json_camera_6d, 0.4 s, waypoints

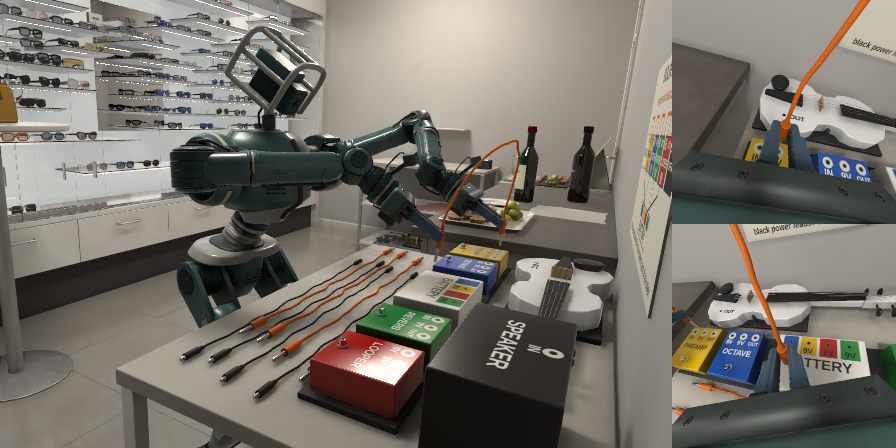R 197 19 931, 77 63 0, -16 20 -97, 12. L 392 -6 1137, 74 61 -29, -47 16 -87, 12. Base. Camera 1179, 4 -97 -22
{"right": {"position": [0.197, 0.019, 0.931], "rotation": [0.612, -0.747, -0.259, -0.165, 0.199, -0.966], "gripper": 0.012}, "left": {"position": [0.392, -0.006, 1.137], "rotation": [0.480, -0.776, -0.408, -0.472, 0.164, -0.866], "gripper": 0.012}, "base": [0.000, 0.000, 0.000]}

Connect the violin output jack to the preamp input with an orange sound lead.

{"right": {"position": [0.209, 0.016, 0.949], "rotation": [0.614, -0.750, -0.245, -0.140, 0.201, -0.969], "gripper": 0.000}, "left": {"position": [0.453, 0.011, 1.102], "rotation": [0.480, -0.776, -0.409, -0.472, 0.164, -0.866], "gripper": 0.000}, "base": [0.000, 0.000, 0.000]}
